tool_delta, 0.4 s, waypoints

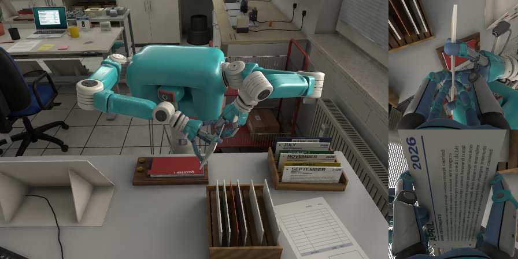R 62 631 813, 85 45 -25, -12 65 75, 126, tips 0 -83 116, 81 0 118, 0 81 118, -83 0 116. L 77 581 809, -48 87 13, -78 -35 -51, 5, tips 0 9 122, 9 0 123, 0 -9 122, -8 0 123. Base. Camera 1583, -1 57 82, 100 2 0

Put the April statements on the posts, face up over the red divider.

R501500502500501500500t500510505i489499505m499487506r518500508 L500501497500500500495t500499499i498500499m500502499r502500499 B500500500
